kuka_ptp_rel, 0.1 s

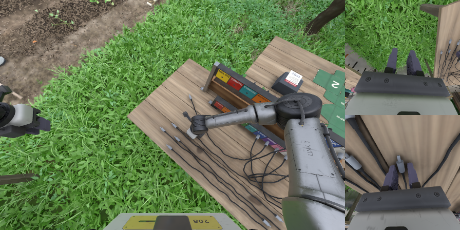R joints 76 29 -123 110 61 -59 49, 382 -125 19, 0 0 -100, 69 -72 1, 25. L joints 106 94 -99 128 93 -96 55, 330 451 333, 0 0 -100, 34 -94 0, 25. Torso joints 417. Base. Head 0 69. Camera 216 0 740, 36 0 -93, 0 -100 0

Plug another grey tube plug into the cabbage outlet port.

; hold
